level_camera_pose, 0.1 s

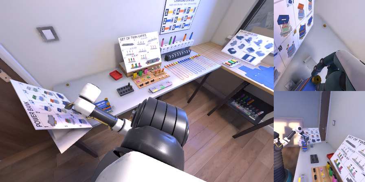R -284 544 365, 0 100 1, -70 -1 71, 0, tips 4 35 125, 27 55 125, 6 44 69, -10 42 61, -22 41 56. Base. Head -69 47. Camera 647, 2 74 67, 100 -3 0
R429636341500600501430499571000t500500500i500500500m500500500r500500500l500500500 B500500500 E500500

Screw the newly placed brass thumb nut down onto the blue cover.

Rt513510498i495489496
